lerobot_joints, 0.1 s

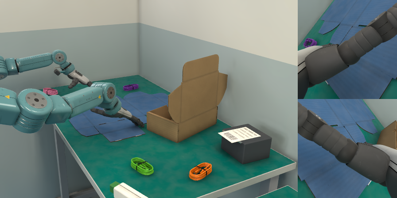R joints 75 -8 -67 43 47 -56 13, 627 77 796, -6 -5 -100, 81 58 -8, 96, tips 122 1 31, 27 143 97, 4 154 101. L joints 20 55 4 81 62 -65 -15, 500 534 797, -7 0 -100, -99 8 7, 96, tips 122 -1 31, 27 -144 97, 4 -154 102. Torso joints 245. Base. Camera 476 -1060 1374, 21 91 -35, 98 -22 0
{"right_j1.pos": 74.8, "right_j2.pos": -7.9, "right_j3.pos": -67.4, "right_j4.pos": 43.3, "right_j5.pos": 46.9, "right_j6.pos": -56.0, "right_j7.pos": 13.3, "right_grip.pos": 100, "right_thumb_x.pos": 121.8, "right_thumb_y.pos": 1.0, "right_thumb_z.pos": 31.5, "right_index_x.pos": 26.9, "right_index_y.pos": 143.3, "right_index_z.pos": 96.8, "right_middle_x.pos": 4.4, "right_middle_y.pos": 153.6, "right_middle_z.pos": 101.2, "left_j1.pos": 19.6, "left_j2.pos": 55.1, "left_j3.pos": 4.2, "left_j4.pos": 81.4, "left_j5.pos": 61.9, "left_j6.pos": -65.5, "left_j7.pos": -15.1, "left_grip.pos": 100, "left_thumb_x.pos": 121.7, "left_thumb_y.pos": -1.0, "left_thumb_z.pos": 31.3, "left_index_x.pos": 26.5, "left_index_y.pos": -143.5, "left_index_z.pos": 96.9, "left_middle_x.pos": 4.1, "left_middle_y.pos": -153.7, "left_middle_z.pos": 102.1, "t1.pos": 245.2, "forward.pos": 0.0, "left.pos": 0.0, "turn_left.pos": 0.0}

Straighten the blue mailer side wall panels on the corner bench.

{"right_j1.pos": 75.0, "right_j2.pos": -7.0, "right_j3.pos": -70.9, "right_j4.pos": 43.7, "right_j5.pos": 49.0, "right_j6.pos": -54.2, "right_j7.pos": 14.8, "right_grip.pos": 100, "right_thumb_x.pos": 121.8, "right_thumb_y.pos": 0.9, "right_thumb_z.pos": 31.3, "right_index_x.pos": 26.9, "right_index_y.pos": 144.0, "right_index_z.pos": 96.4, "right_middle_x.pos": 4.4, "right_middle_y.pos": 153.0, "right_middle_z.pos": 101.6, "left_j1.pos": 18.5, "left_j2.pos": 54.5, "left_j3.pos": 4.3, "left_j4.pos": 81.3, "left_j5.pos": 61.6, "left_j6.pos": -64.3, "left_j7.pos": -15.5, "left_grip.pos": 100, "left_thumb_x.pos": 121.7, "left_thumb_y.pos": -1.0, "left_thumb_z.pos": 31.1, "left_index_x.pos": 26.4, "left_index_y.pos": -143.7, "left_index_z.pos": 96.7, "left_middle_x.pos": 4.9, "left_middle_y.pos": -152.9, "left_middle_z.pos": 102.7, "t1.pos": 244.6, "forward.pos": -0.1, "left.pos": 0.0, "turn_left.pos": 0.0}
